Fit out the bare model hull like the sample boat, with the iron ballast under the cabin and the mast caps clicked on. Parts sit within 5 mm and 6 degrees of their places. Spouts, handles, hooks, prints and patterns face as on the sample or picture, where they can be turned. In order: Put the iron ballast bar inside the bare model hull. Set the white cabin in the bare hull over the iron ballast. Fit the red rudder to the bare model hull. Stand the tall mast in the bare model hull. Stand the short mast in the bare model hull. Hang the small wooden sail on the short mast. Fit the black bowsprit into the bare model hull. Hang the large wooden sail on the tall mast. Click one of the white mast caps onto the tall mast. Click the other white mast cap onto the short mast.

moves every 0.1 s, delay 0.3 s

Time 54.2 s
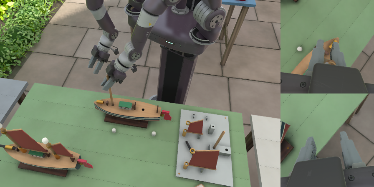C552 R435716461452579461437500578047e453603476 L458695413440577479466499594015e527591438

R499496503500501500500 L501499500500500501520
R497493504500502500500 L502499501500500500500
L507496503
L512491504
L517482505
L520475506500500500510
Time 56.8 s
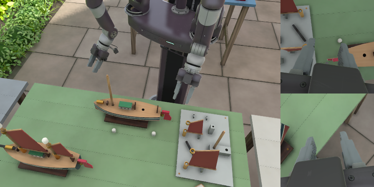C552 R434714462451579462439500579047e453601478 L547690389474580446409499542045e566575431

L548519477500484499500
L546521476501484499500
L542523476501484499500
L536524478500486498500
L525520483500489499500
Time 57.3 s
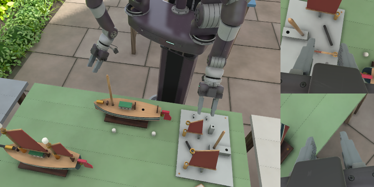C552 R434714462451579462439500579047e453601478 L573699377490580441401499515045e578584420

L515514489500492499500
L507507495
hold
L501499501
hold
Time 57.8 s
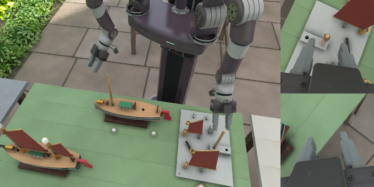C552 R434714462451579462439500579047e453601478 L589710366504581442400500493045e585595411

L500500500
L500505497
L501510493
L501515489
L501517488
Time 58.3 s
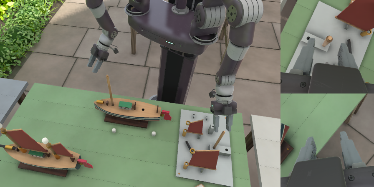C552 R434714462451579462439500579047e453601478 L590711365505581442400500492045e585596411

L502518487
L502517488
R500499501 L501515489
L501511492
L501506496
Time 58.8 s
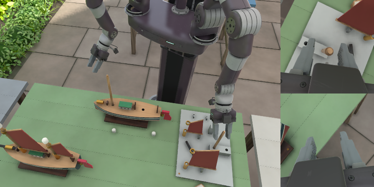C552 R434714462451579462439500579047e453601478 L590720359505581442400500492045e585604405

hold
hold
L500498502500500500460
L500499501500500500460
L500499501500500500463
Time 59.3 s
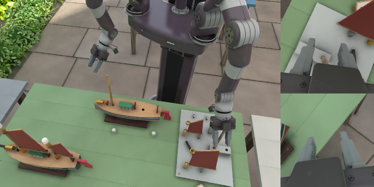C552 R434714462451579462439500579047e453601478 L591725355505581442400500492045e585610402

hold
hold
hold
hold
hold
hold
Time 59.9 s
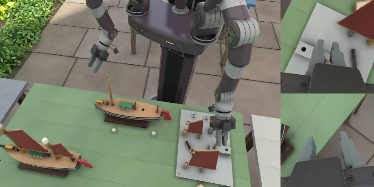C552 R434714462451579462439500579047e453601478 L591725355505581442400500492015e585610402

hold
L500499502
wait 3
L500492501
L500483502
L499475502
L495470502500501500500
L483472503500503500500
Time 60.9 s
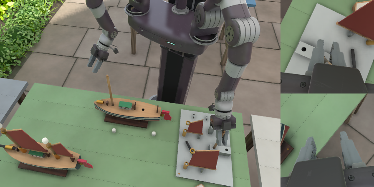C552 R434714462451579462439500579047e453601478 L591723355505581442400500492015e585609403

L470478505500505500500
L459483508500506501500
L452487512500507501500
L450489516500508500500
L450489518500509501500
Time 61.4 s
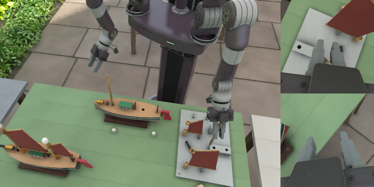C552 R434714462451579462439500579047e453601478 L581710357502581442400501497015e580596407

L451490520500509501500
L451491522500508501500
L452492523500508501500
L452492525500508501500
L453492526500508501500
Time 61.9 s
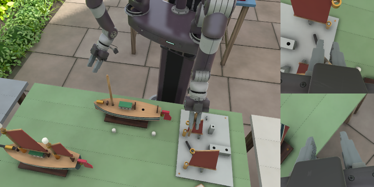C552 R434714462451579462439500579047e453601478 L555704366494581442401501511015e564590413

L453493527500508501500
L454493528500508501500
L455493530501509500500
L457495532501509500500
L458497533501508501500
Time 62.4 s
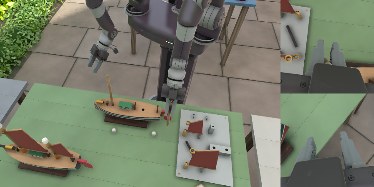C552 R434714462451579462439500579047e453601478 L529700380486581443403501525015e548586423

L461499534500508501500
L466503533500508501500
L476507525501506501500
L486510516501504501500
L495507508
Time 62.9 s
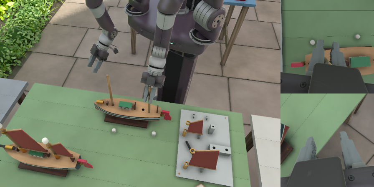C552 R434714462451579462439500579047e453601478 L507698397478581446408501539015e535584434

hold
hold
hold
hold
L500501500
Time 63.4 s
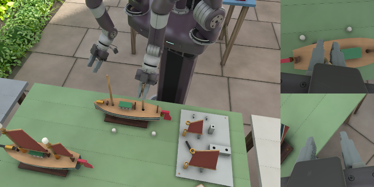C552 R434714462451579462439500579047e453601478 L502702403475581448410500543015e530587439

L500503500
L501504500501500500500
L501504500
L501505501
L502505501e500506500
Re500500501 L502505501500500500500e501506501
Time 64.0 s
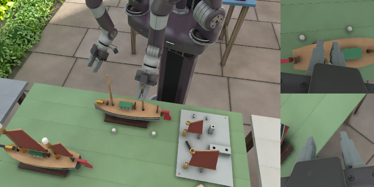C552 R434714462451579462439500579047e453601478 L502703402475582448410500543015e529588438

L501507501
L501508501
L501508500
L501508500
L501508500
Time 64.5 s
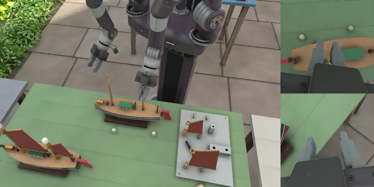C552 R434714463451579462439500579047e453601478 L502705402475582448410500543015e529590438

L502508501
L502508501
L501508500
L501508500
L501508500
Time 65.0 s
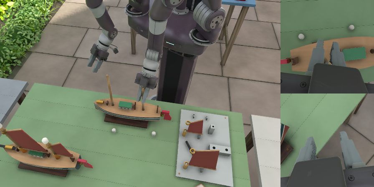C552 R434714462451579462439500579047e453601478 L502708402475582448410500543015e528593438

L501508500
L501508500
L502509501
L502508501
hold
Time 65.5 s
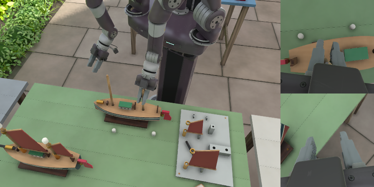C552 R434714463451579462439500579047e453601478 L502711402475582448410500543016e526596437

L501500500
hold
hold
hold
hold
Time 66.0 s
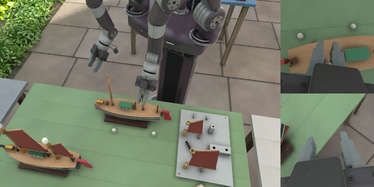C552 R434714462451579462439500579047e453601478 L502712402475582448410500543015e526597437

hold
L501500501500500500520
hold
L501499500
hold
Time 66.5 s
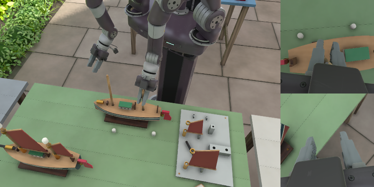C552 R434714462451579462439500579047e453601478 L502712402475582448410500543015e526597437

L502497502
L504491506
L506483511
L508476516
L511473517500502500500
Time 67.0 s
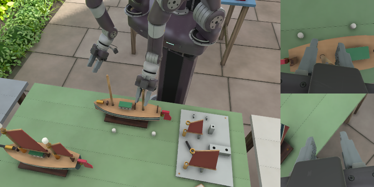C552 R434714462451579462439500579047e453601478 L502712403475582448410500543035e526596437

L515474516500505500500
L521478510500509500500
L529486501501513499500
Re501500500 L535494493501516499500e528490479
L538499487501517499500
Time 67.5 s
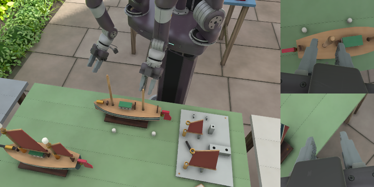C552 R433714462451579462439500579047e453601478 L507699411472582450412500548035e533584444

L536503485501517499500
L534505484501517499500
L534506482501518499500
L534507481500518499500
L534508481500517499500
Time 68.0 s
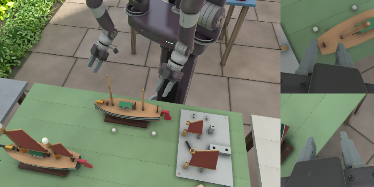C552 R434714462451579462439500579047e453601478 L526697405460583462431499572035e550580433

L534509481500517498500
L534510480500517498500
L534511480500518498500
L534511481500518498500
L534511482500517498500
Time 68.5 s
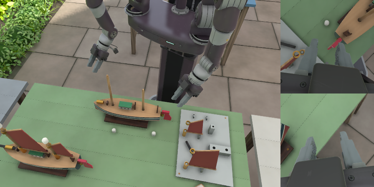C552 R434714462451579462439500579047e453601478 L544702395451584478459499591035e571583414

L534512482500517498500
L534512483500518498500
L534513485500518498500
L532513489500516498500
L527512493500514498500
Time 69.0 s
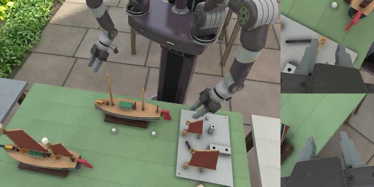C552 R434714462451579462439500579047e453601478 L563708384448586496491500600035e588590399

L520510496500511499500
L512507499500507499500
hold
hold
hold
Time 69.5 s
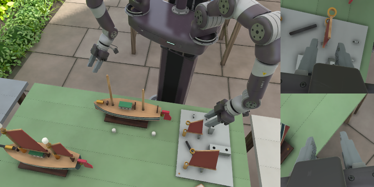C552 R434714462451579462439500579047e453601478 L578715379450586509517499599035e599598392

hold
hold
L496506502
L493512503
L490517503
L488520503
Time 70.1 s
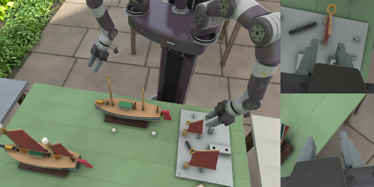C552 R434714462451579462439500579047e453601478 L578716379451587510518499598035e599599392

L487520503499500500500
L488519504
L489517504
L492514502
L495508502
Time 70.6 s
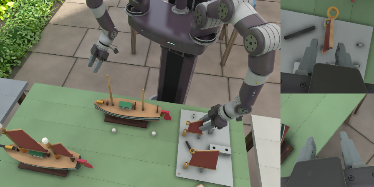C552 R434714462451579462439500579047e453601478 L572725380451587510518499598035e596607389

hold
hold
L501498501500499500465
hold
L500499501
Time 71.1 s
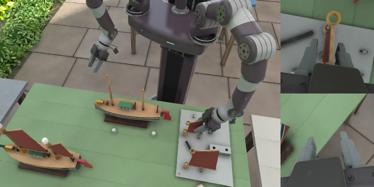C552 R434714462451579462439500579047e453601478 L569732381451587510519500598035e594613387

hold
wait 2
L500492501
L500483501
L500475501
L498470502
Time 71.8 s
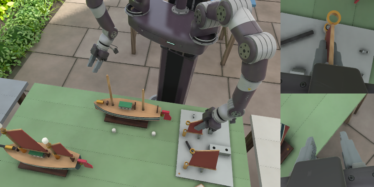C552 R434714462451579462439500579047e453601478 L569732381451587509518499598007e594613387

L494464504
L488460507
L479459512
L470459516
L465460517500501501500
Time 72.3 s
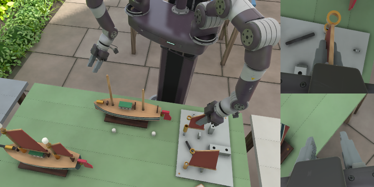C552 R434714462451579462439500579047e453601478 L568718381452587509517500598007e592600391

L464462518
L464462519
L464462518
L464463518
L464463518
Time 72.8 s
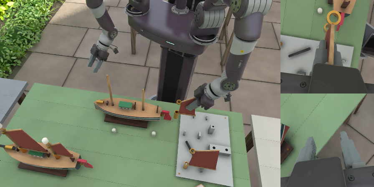C552 R434714462451579462439500579047e453601478 L552696388452587508518500598007e579579401

L463463518
L463465519
L464468518
L466472517
L472484514
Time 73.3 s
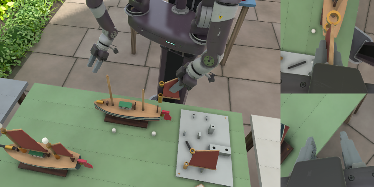C552 R434714462451579462439500579047e453601478 L533677398452587508518500598007e566562419

L480496509
L490500505
hold
hold
hold
